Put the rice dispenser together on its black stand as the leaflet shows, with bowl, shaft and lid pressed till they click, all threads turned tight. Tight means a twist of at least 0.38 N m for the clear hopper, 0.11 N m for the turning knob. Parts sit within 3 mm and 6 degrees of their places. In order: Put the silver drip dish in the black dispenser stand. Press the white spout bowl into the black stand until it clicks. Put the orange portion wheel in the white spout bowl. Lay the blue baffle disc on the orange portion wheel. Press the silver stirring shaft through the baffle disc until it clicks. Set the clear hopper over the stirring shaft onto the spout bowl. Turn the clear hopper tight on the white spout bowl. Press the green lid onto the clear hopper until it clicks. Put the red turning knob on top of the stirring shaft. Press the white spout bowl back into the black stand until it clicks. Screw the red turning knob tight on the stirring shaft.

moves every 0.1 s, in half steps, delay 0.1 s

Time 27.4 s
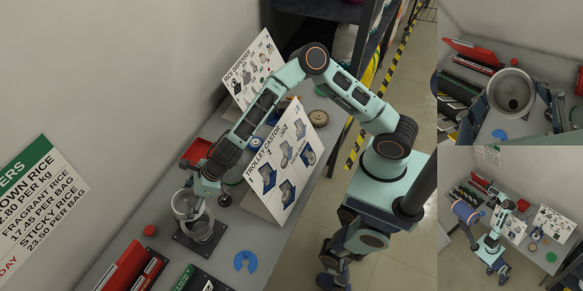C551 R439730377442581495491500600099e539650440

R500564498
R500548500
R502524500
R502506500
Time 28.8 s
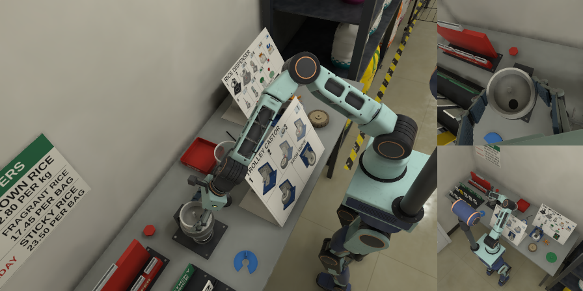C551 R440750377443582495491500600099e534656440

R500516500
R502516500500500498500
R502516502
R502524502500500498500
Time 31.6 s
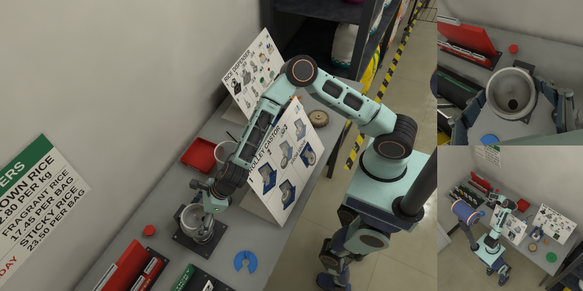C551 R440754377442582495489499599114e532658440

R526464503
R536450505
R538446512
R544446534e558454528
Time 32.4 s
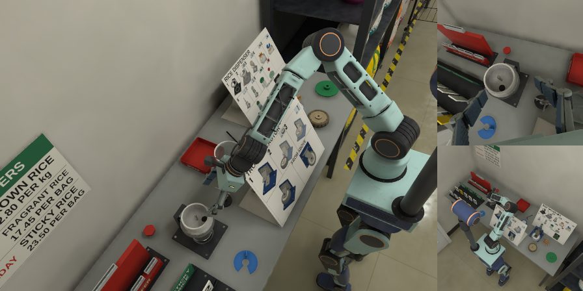C551 R455737389442581496491499600107e552642448

R550468596498518500460e587460522
R550472596498520500462e585464515
R551474598500522498500e585468511
R552478596500522500500e583474505
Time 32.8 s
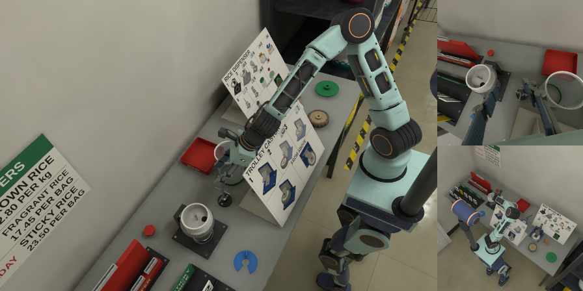C551 R466730410442581502503500600053e571633453

R552482596498524500500e581478502
R552486596498524500500e576482499
R554488597500526500500e572486498
R556492597500526498500e568490498
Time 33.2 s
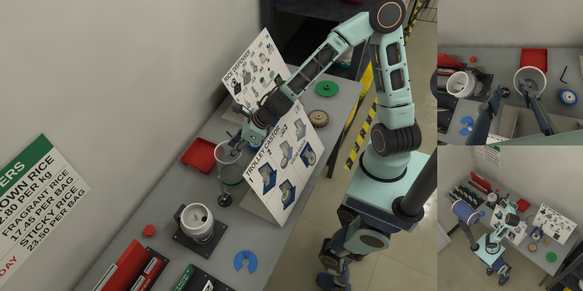C551 R478726430443581511520501598044e589628454

R556496595500526498500e564494499
R558500596498528500500
R558504594498528500500
R560506594498528498500
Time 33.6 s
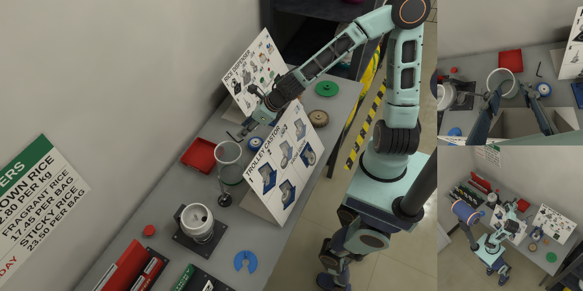C551 R490725451446582521539502592044e604626454

R561510592499528496500e545502499
R563514591499528496500e539504500
R565516591498528498500e535504499
R566520587496530497500e531504498
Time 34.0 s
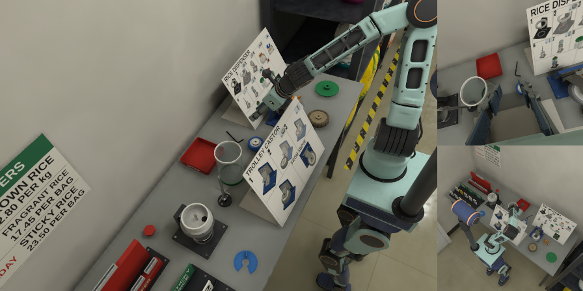C551 R504727471453583530557503582044e614627454

R566522585497530495500e523504499
R566524585497528493500
R569528583495528493500
R569530582495528495500e516510511
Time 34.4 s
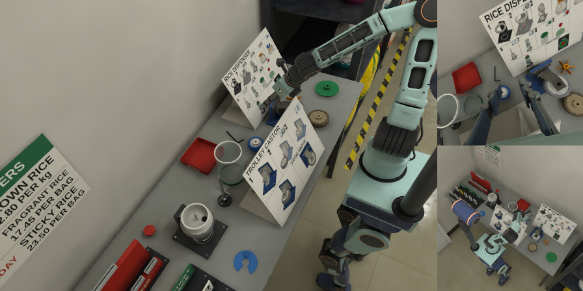C551 R519731490463585537574503568044e621628454

R569532580495528495500e515514517
R569536580495528495500e512516521
R570540578495528495500e511520525
R569542573493526494500
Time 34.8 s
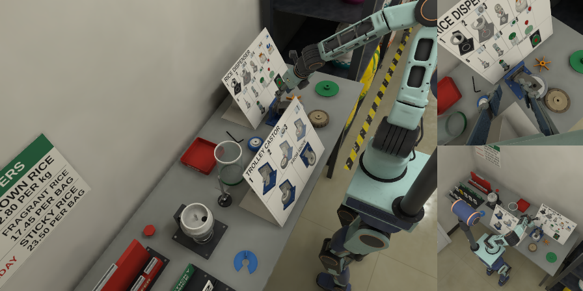C551 R534739508474588539586503551044e625632458

R569544571493524494500
R569546571495524495500e512530533
R569550571495524495500e513536537
R567554571495524497500e512542539
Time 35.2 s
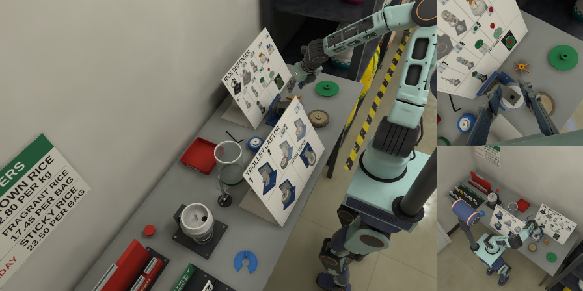C551 R549748524485591538594502534044e628638465

R560558567495522497500e508546542
R538566563495520497500e494552550
R510572553495518497500e474556556
R466564528496516497500e452550555
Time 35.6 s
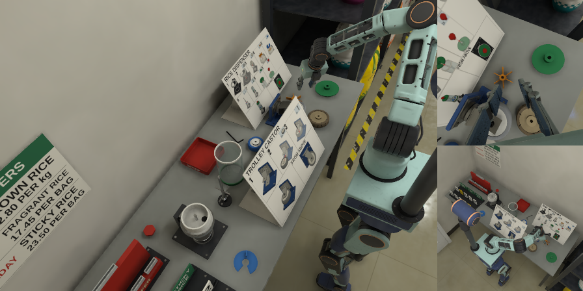C551 R562761538493593536598501517044e630648475

R434550505498512498500
R441540498
R467536501
R487520503
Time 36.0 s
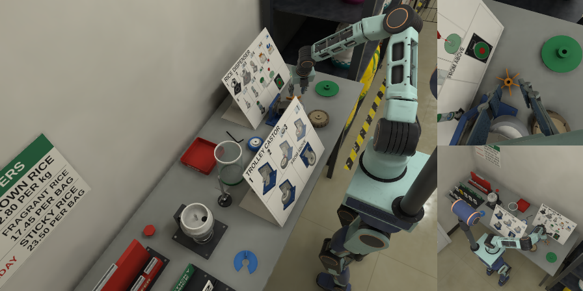C551 R552773542498594534600499509044e619658485

hold
R498500500
hold
R502502500
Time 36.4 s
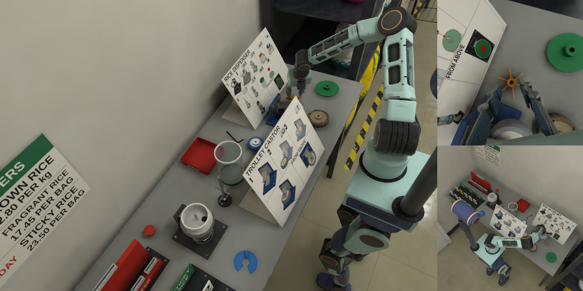C551 R551776543497594534600500509044e617659486

R504514509
R505528517
R503534517e501532516
R500530512500500502500e501528515
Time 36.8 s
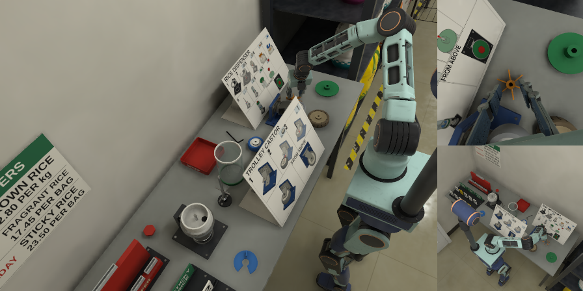C551 R551779545497594534600500509044e616662488

R501518506
R500506502500500500500
hold
R500500500500500500475
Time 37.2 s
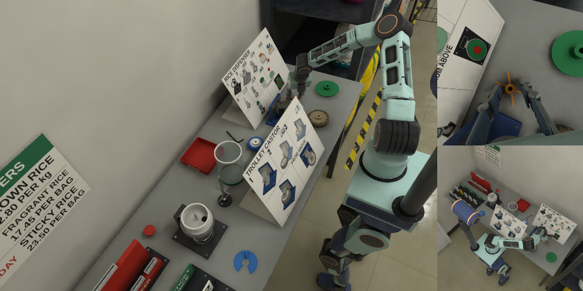C551 R552783546497594534600500509044e617665490

hold
hold
hold
hold
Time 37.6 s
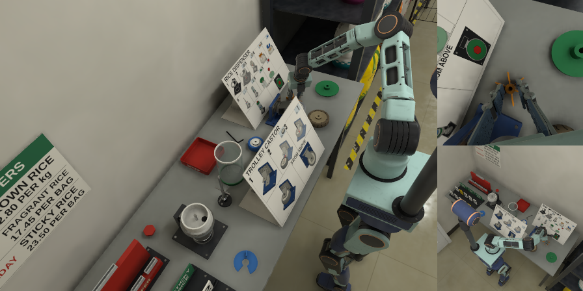C551 R552783546497594534600500509025e617666490

hold
hold
hold
R498476498
R497452493
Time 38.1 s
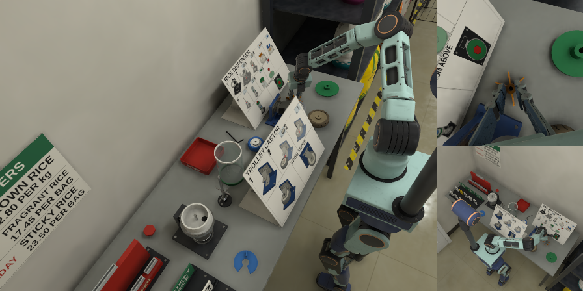C551 R552783546497594534600500509023e617665490

R495426483500498500500e512456472
R491412476502494500500e518448463
R484402468504488501500e519440455
R479400463506484501500e518438453
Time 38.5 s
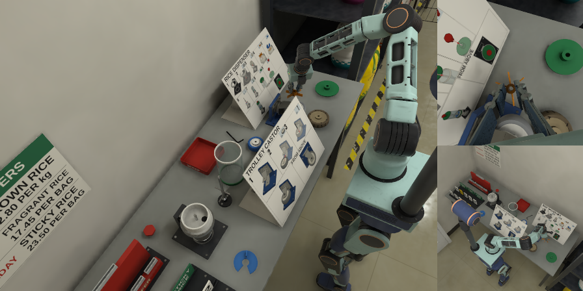C551 R550766542495594535599501512023e619656484

R472402456505482503500e516440450
R465408450505480503500e512446449
R456420446507480504500e506454452
R445428440507480506500
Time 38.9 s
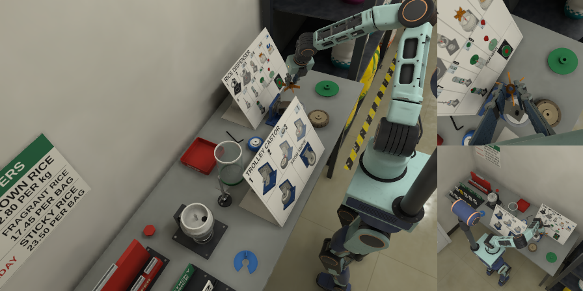C551 R543746532488592538597502526023e622643473

R438438434507478506500
R432450431507476506500e488472469
R427460430507476506500e486480479
R425466427507476506500e481484482
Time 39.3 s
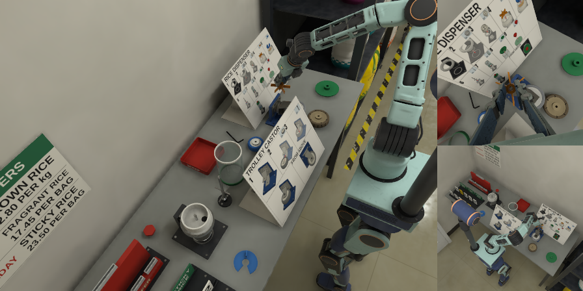C551 R529733517478589541591503541023e621635464

R424474423505476505500e478486485
R424478421505474507500e476488489
R426482422505474507500e475490493
R429484420503474505500e470494498
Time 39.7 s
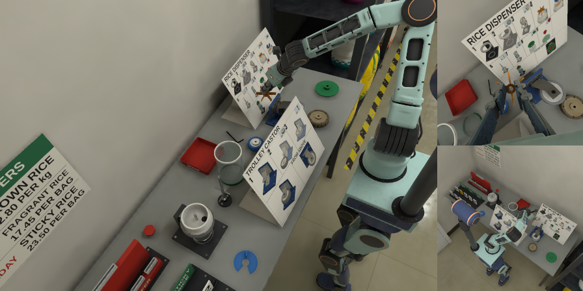C551 R513728501467585540582504558023e616631460

R429488416502474502500e467496501
R429490416502474502500e462500505
R432492415502474502500e460502506
R432494413500474502500e457506510
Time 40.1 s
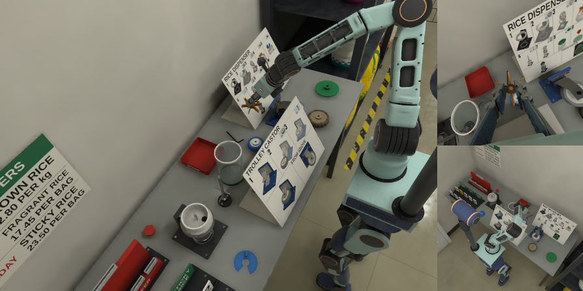C551 R497725483458584535569504572023e608630460

R435496411500474500500e453508511
R436496411498474500500e451512512
R437496408498474498500e444514513
R441498408499474496500e438516512
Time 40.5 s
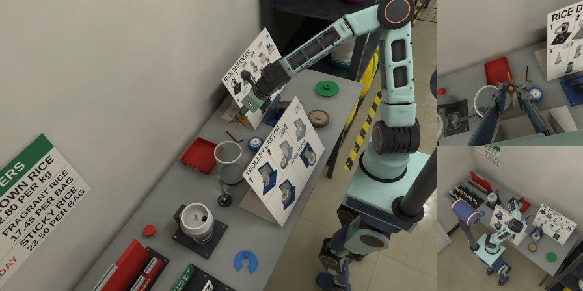C551 R483724463453584526554504584023e597631461

R443502409497474495500e435518507
R444504405497474493500e431522506
R446504403497476493500e426524501
R449506402498476491500e423526496
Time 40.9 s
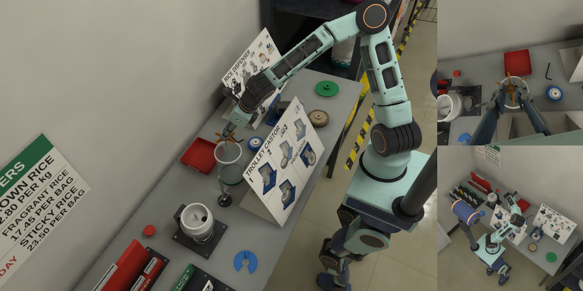C551 R470724443453587516537503593023e583635463

R451506402500476492500e420528490
R453508402500478492500e420530484
R453510401500478492500e419532477
R455512403500478492500e421532469
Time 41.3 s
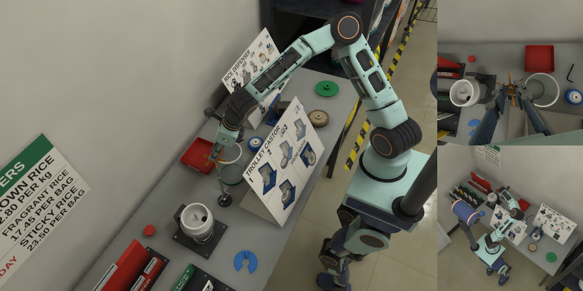C551 R460726421458590508521501598023e565641461

R455514401500480492500e420534463
R457516401499482494500e421536457
R457518401499482494500e426538450
R458522404501482494500e430540445
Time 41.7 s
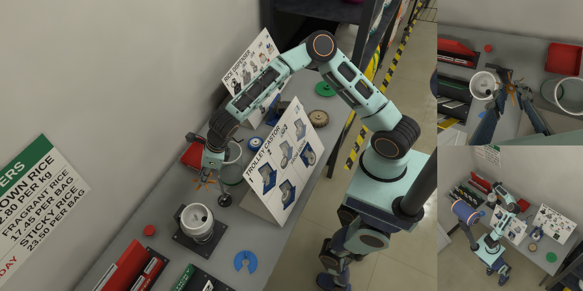C551 R450729400463593502506501600023e547649453

R462526408501484496500e438540444
R465528419500488498500e448536446
R475530442
R485528464
